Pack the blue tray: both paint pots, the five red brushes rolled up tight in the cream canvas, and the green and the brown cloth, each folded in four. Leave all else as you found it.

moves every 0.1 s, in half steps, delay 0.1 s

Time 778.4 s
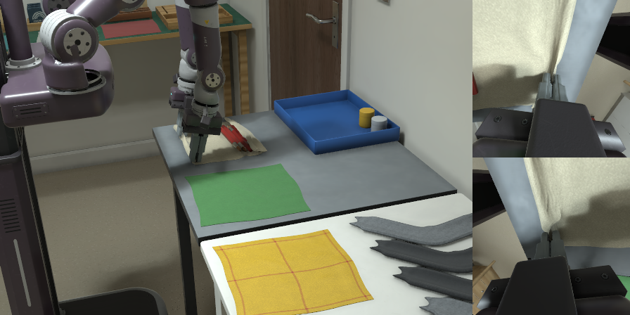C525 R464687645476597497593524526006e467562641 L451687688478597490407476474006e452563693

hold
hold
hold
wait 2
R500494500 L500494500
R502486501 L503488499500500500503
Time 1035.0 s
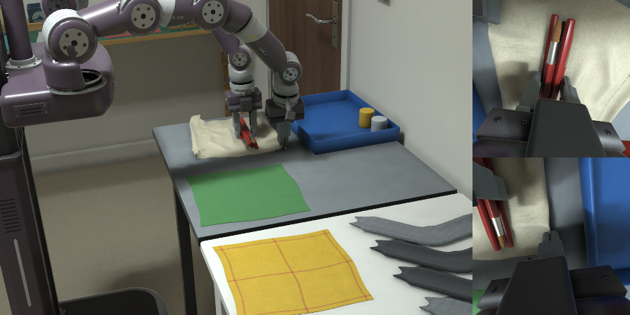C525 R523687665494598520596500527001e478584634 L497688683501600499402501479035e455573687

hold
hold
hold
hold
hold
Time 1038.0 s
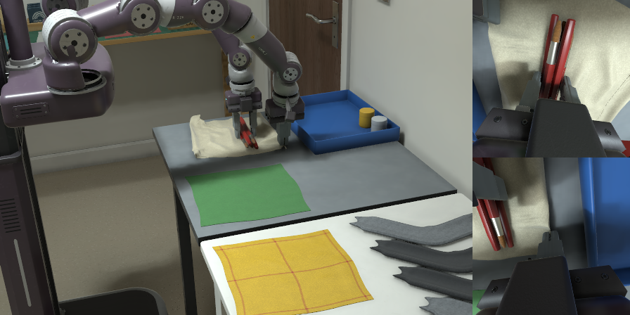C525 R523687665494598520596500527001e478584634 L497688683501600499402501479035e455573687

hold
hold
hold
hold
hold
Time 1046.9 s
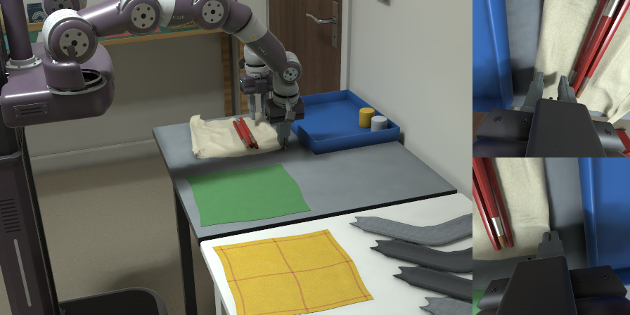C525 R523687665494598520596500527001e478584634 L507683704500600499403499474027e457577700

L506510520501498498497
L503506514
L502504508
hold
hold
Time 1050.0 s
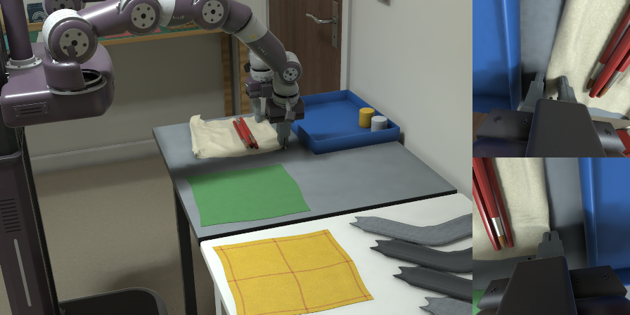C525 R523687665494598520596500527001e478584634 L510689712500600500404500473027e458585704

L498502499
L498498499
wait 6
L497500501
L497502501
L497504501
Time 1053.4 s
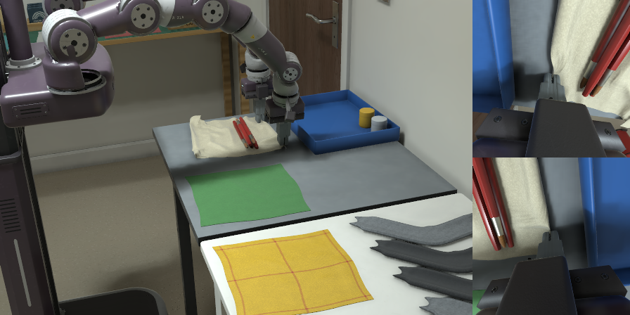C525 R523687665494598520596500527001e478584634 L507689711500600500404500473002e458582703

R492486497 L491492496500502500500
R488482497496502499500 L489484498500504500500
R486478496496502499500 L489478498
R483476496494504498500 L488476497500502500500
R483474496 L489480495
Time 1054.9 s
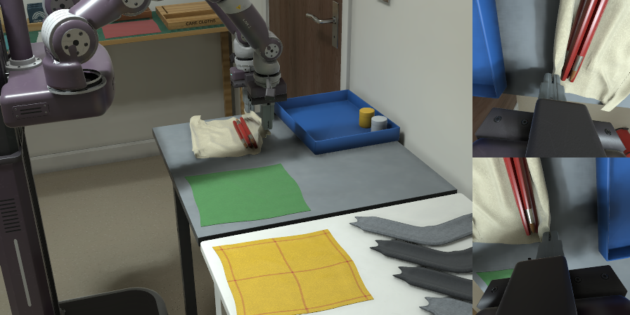C525 R511674662498599510597500524001e471563636 L499679708501600497403500476002e454568703

R472494491496500499500 L483494494
R472496491496500499500 L482498495
R472498491497500498500 L482500495
R473502494 L483500496
R474504493497500501500 L483500496
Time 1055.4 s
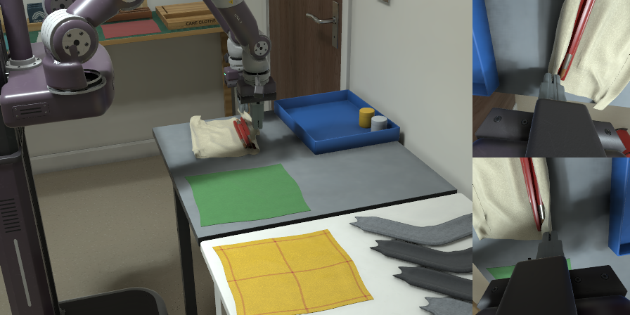C525 R505673660499600507597500524001e468559637 L495679707501600497403500476002e453565703

R474506493497500501500 L482502495
R474508493 L484504495
R476508494498500499500 L486504496
R482508495 L491504496
R486508496 L492502497
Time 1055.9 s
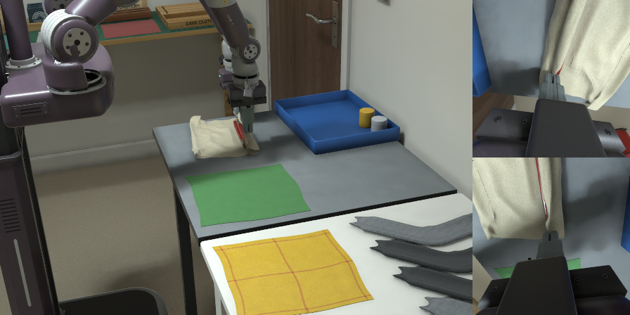C525 R499675659499600505597500524001e466558638 L491680706501600497403500476002e452564702

R491506496 L494502498
hold
hold
hold
R498500499
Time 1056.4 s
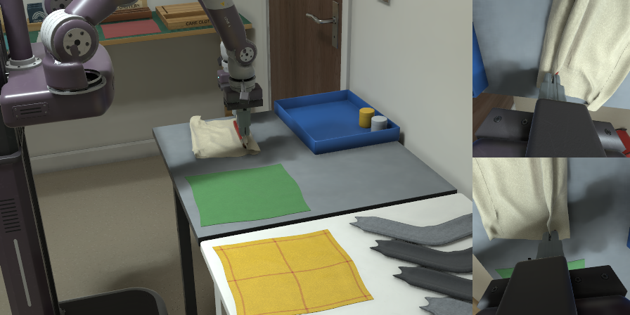C525 R497676658499600505597500524001e466558638 L491680706501600497403500476002e452564702

R496500499
R492502497 L496498499
R489504498 L494498498
R488506497 L492498497
R488508497
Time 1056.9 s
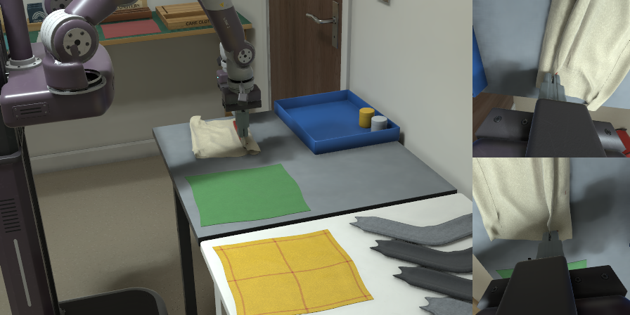C525 R496678658499600505597500524001e466559639 L490680706501600497403500476002e452564702

R488508497 L495500497
R489510498 L495500497
R492512497
R494512498 L496500499
R494512498 L496500499
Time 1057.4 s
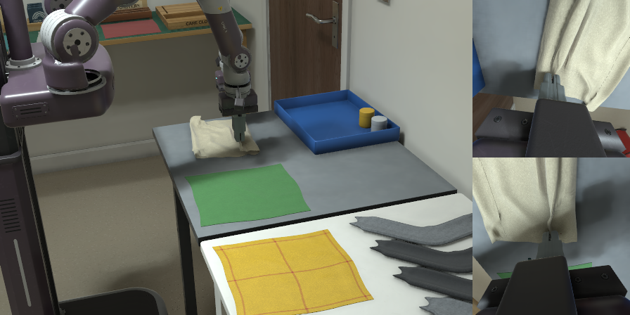C525 R494681658499600505597500524001e467561639 L489681705501600497403500476002e452564702

R496512499 L497500498
R496510499 L497500498
R497508501 L497500498
R498506499
R498504499
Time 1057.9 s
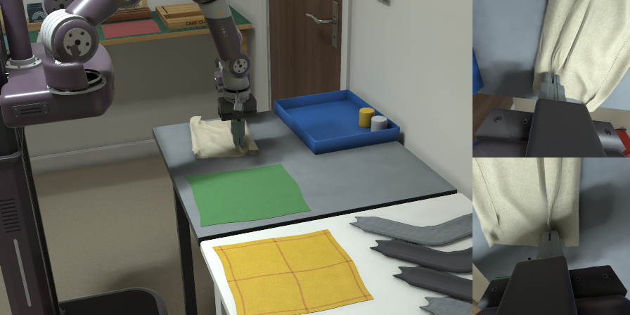C525 R493684658499600505597500524001e467563640 L489681705501600497403500476002e452564702

hold
hold
hold
hold
hold
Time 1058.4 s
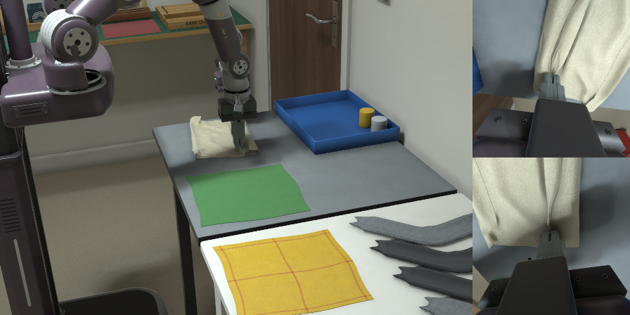C525 R493684658499600505597500524001e467563640 L489681705501600497403500476002e452564702

L498500499500500500510
L498500499500500500504
L497498498500500500505
L494498498
L492498497500500500508
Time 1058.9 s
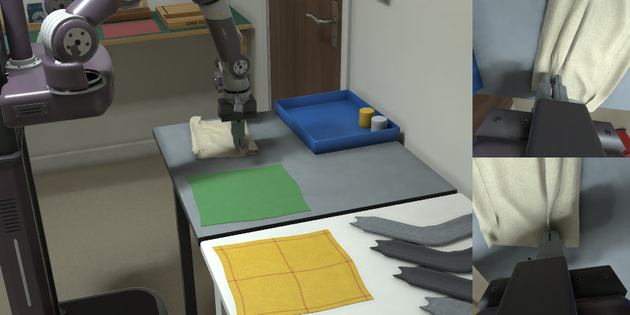C525 R493684658499600505597500524001e467563640 L488681705501600497403500476007e452564702

L491498499
L489498498500500500508
L488498497
L489498495
L492498497
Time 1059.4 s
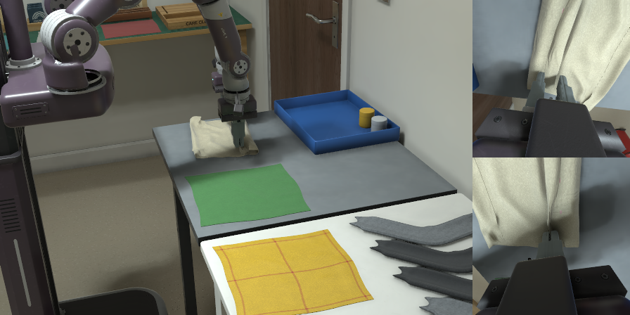C525 R493684658499600505597500524001e467563640 L486681704501600497403500476023e451563701

L494498498
hold
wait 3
L497500498
L494500498
L489500498499498497500
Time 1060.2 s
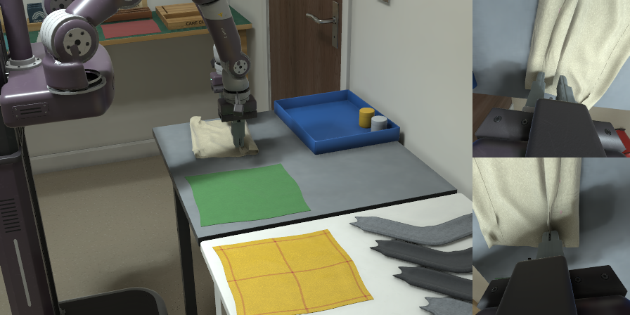C525 R493684658499600505597500524001e467563640 L485681704500600497403500476023e451563701

L488498497
L488500497
L486500496
R498500499 L485502497
L488502497
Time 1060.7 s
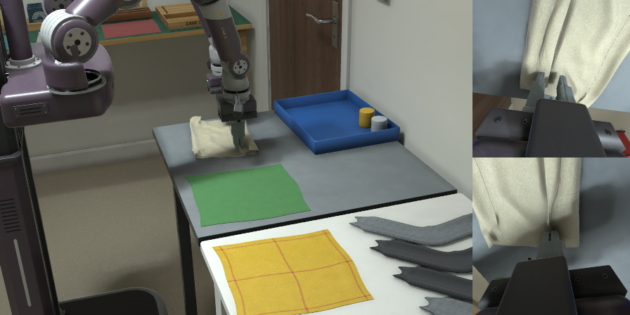C525 R493684658499600505597500524001e467563640 L482682703502600497403501475023e450562701

L489502498
L488502497
L488504497
L488504497
L489504498
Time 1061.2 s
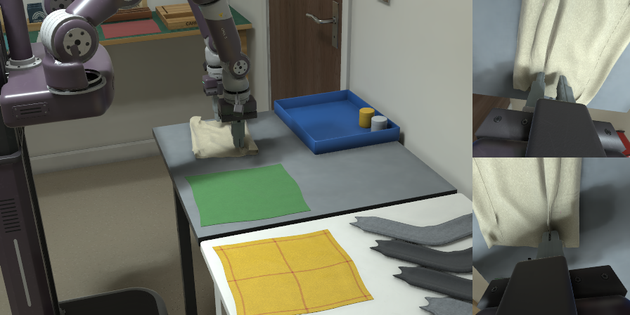C525 R493684658499600505597500524001e467563640 L480683703502600497403501475023e450562701

L494504498
L497502498
L497500498
hold
hold
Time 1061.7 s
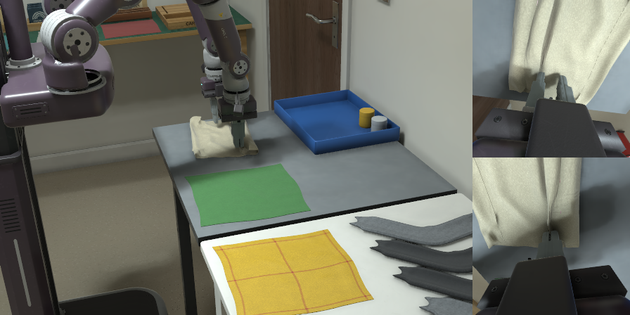C525 R493684658499600505597500524001e467563640 L479684702502600497403501475023e450562701

R498498499500500500510
R498498499500500500504
hold
hold
R497498501500500500507
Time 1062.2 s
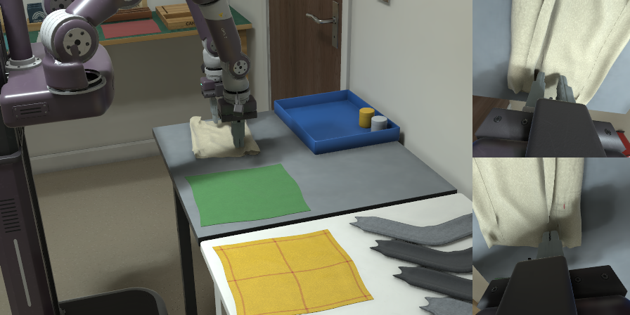C525 R493684658499600505597500524001e467563640 L479684702502600497403501475023e450562701

R496498499
R494500498500500500513
R492502497
R491502496500500500508
R489502495
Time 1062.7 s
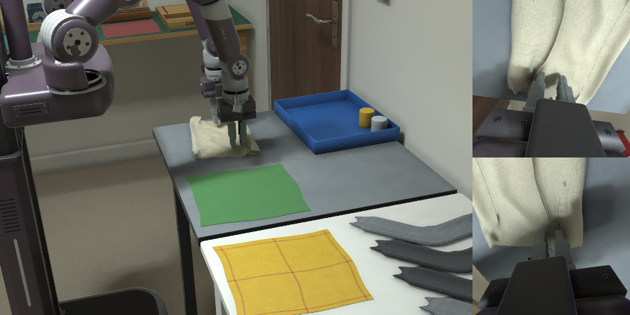C525 R492685657499600505597500524023e467563640 L479684702502600497403501475023e450562701

R488504497
R488504497
R488502497
R488500497
R486498496
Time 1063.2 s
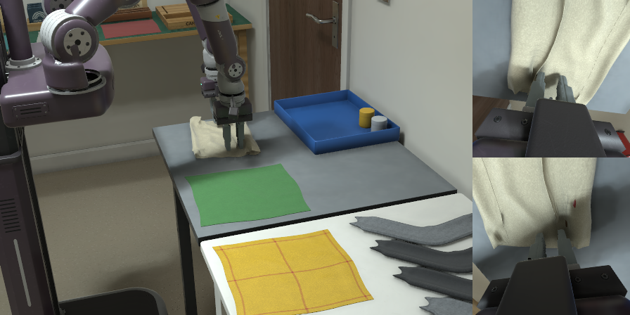C525 R489686657499600505597500524023e466563641 L479684702502600497403501475023e450562701

R484496495
R484494495
R488494497
hold
hold
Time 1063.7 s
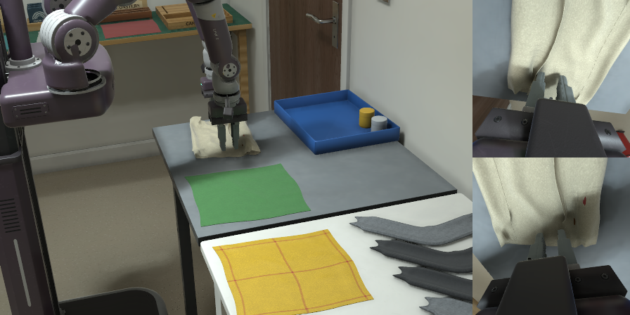C525 R486685656499600505597500524023e465562641 L479684702502600497403501475023e450562701

hold
R496496499 L496498499
R491496499 L493496500499502502500
R486494500499502502500 L486494500501502503500
R480492501498502503500 L480492501501502503500
R473492501498502503500 L476492501501504503500
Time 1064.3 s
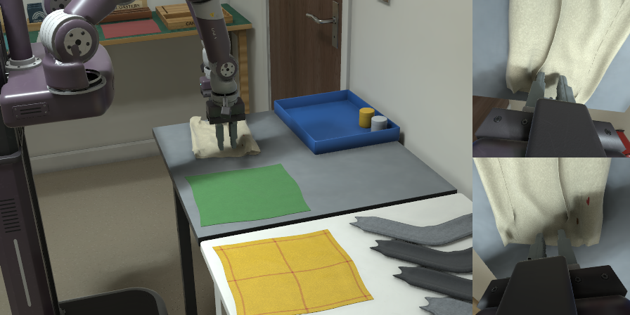C525 R484684656498600504597501523023e464561641 L477683702500600497403499476023e449561701

R468492501496502502503 L475492502499504504503
R467492503496504502500 L470494502501504506500
R470492502496504502500 L470494502501504506500
R470494502498504503500 L472496503502504504500
R469496504498504503500 L472498503501504503500
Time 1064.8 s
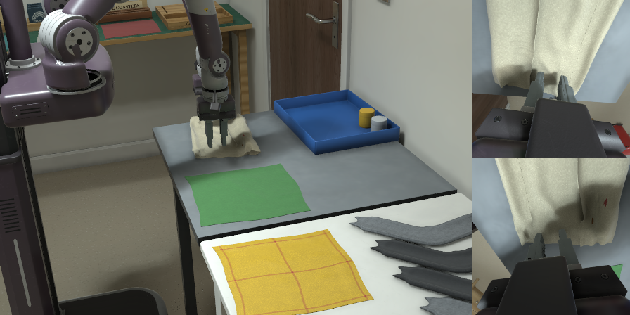C525 R477682657496600502598504521026e461558644 L470682703496600497402496480026e448559701

R469498504498504503500 L470500502501504503500
R469500504498504503500 L469500504501504503500
R467502503498504503500 L469502504501504506500
R468502505498502503500 L469504504501504506500
R473502504498502503500 L472504503501504503500
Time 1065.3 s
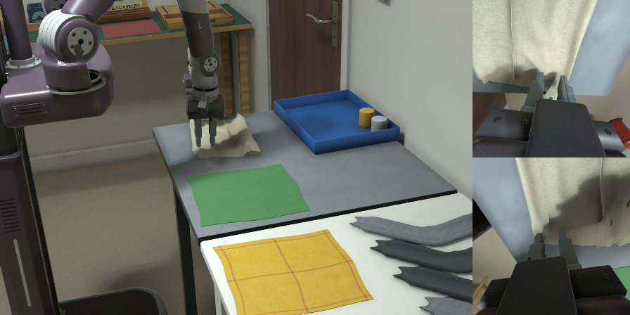C525 R469683658493600500598507517026e458558647 L463682704493600498402493483026e447558702

R476502504 L475502502502504501500
R480500501501502503500 L481500500
R486500500 L488500500
R494500498500502500500 L494500498499500502500
hold
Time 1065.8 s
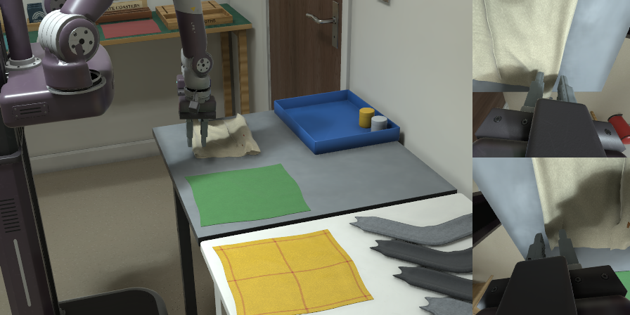C525 R464683659491600499598509516026e456558649 L458683705492600499401492485026e446558702

hold
hold
hold
R497502498 L497500498501500498500
R496504499 L496504499
R496508499 L494508498501500498500
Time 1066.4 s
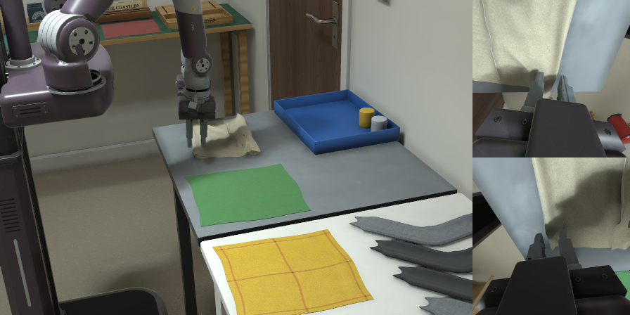C525 R464684659491600499598509515026e456558649 L458683704492600498401491485026e446558702

R497510498 L495510497503500499500
R497512498 L497512498
R498512499 L498512499
R498510499 L498510499
R498506499 L498506499
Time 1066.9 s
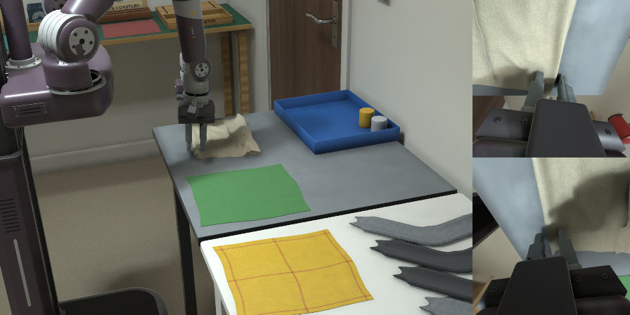C525 R464687659491600499598509515026e457561650 L457687704492600500401492485026e447561702

R498504499 L498504499
hold
hold
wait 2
R498500499 L498500499
R498502499 L498502499
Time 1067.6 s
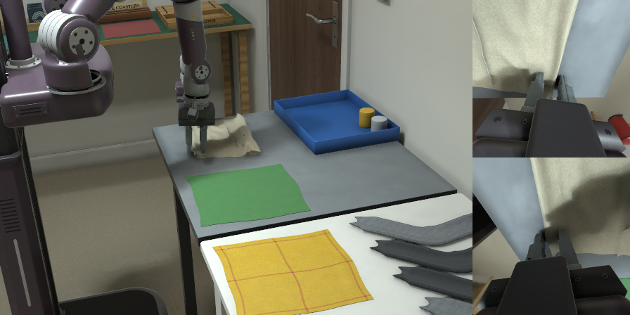C525 R464688659491600499598509515026e457562650 L457688704492600500401492485026e448562702

hold
R498502499 L498502499
hold
hold
R498500499500500500500
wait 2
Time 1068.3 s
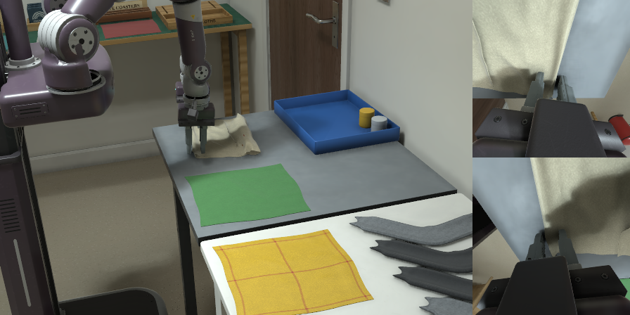C525 R464688659492600499599508515026e457562650 L457688704492600500401492485026e448562702

R498500499500500500500
R498502499501500498500 L497502498499500497500
R498502499501500496500 L497502498501500496500
R498502499501500496500 L498502499502500494500
R498502499501500496500 L498502499501500496500
R498502499502500494500 L498502499501500496500
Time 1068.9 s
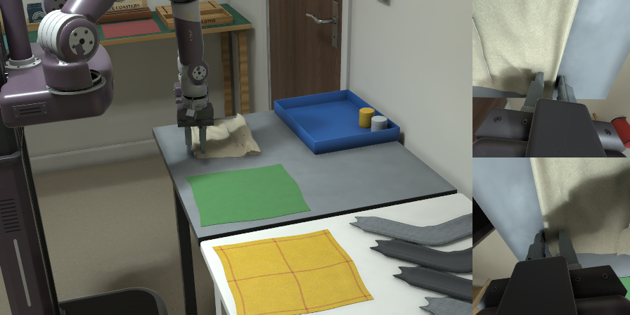C525 R464688659495600499599505515026e456562651 L457688704496600500401496485026e447562702

R498500499502500494496 L498502499501500496496
R501500498 L500502500
R503502499500500500495 L503502499501500498491
R504502501 L503502499500500500500
R504502501500500500496 L503502499500500500496
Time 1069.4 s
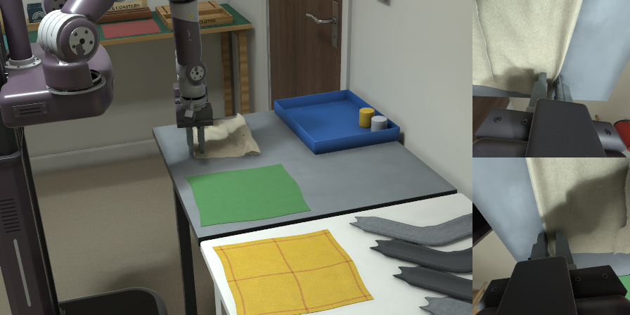C525 R464689659498600500599502515017e456562651 L458688704498600501401498485017e447562702

R506502499 L504502501
R506500499500500500496 L507502500500500500495
R504502501 L507502500
R504502501500500500497 L504502501500500500497
R504502501 L504502501
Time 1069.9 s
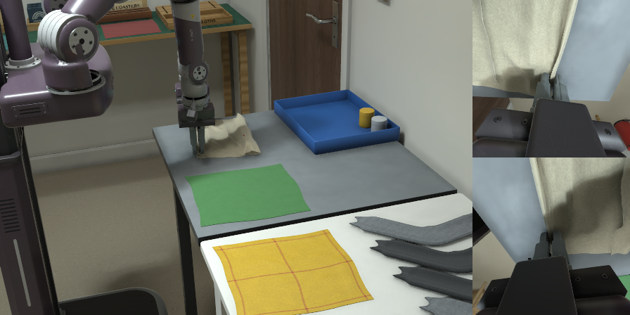C525 R465689659498600500599502515004e457562651 L459688704498600500401498485006e447562702

R507502500 L507502500
L507502500
R504502501 L507502500
R503502499
hold
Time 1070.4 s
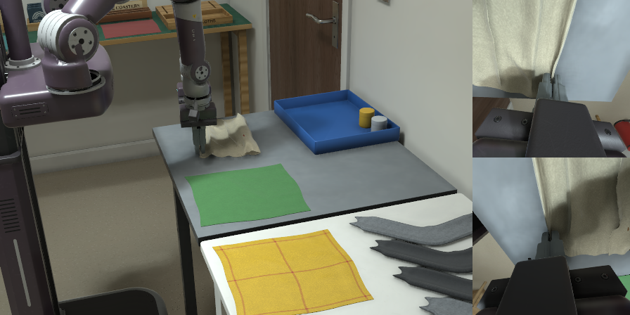C525 R467689659498600500599502515004e458562651 L460688705498600500401498485006e448562702

hold
R500500500
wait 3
R498500499500500500495
hold
hold
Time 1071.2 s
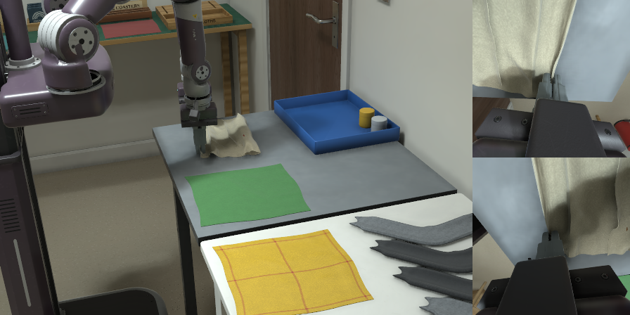C525 R467689659498600500599502515002e458562651 L460688705498600500401498485006e448562702

hold
hold
hold
L500500500
L500502500
L500502500500500500495
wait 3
